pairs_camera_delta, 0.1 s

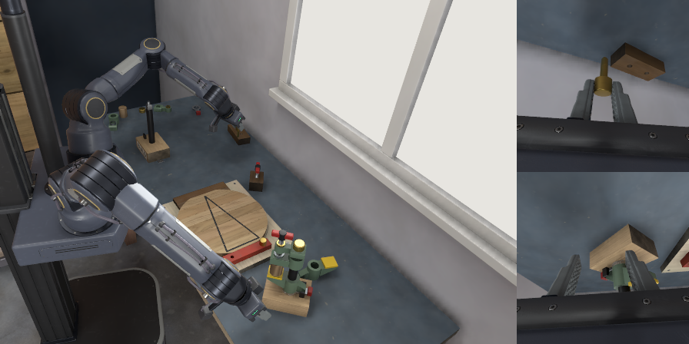R 1 340 1041, 37 51 77, -55 -55 63, 55. L -81 -183 1641, 31 35 88, -78 -44 44, 22. Base. Camera 1020, 9 -78 -61

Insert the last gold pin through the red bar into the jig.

R: position x=+0 y=+0 z=+0 | L: position x=+4 y=+32 z=-46 rotation rx=-0.3 ry=+3.5 rz=+2.9 grip=-6 | base forward=+0 left=+0 turn_left=+0.0
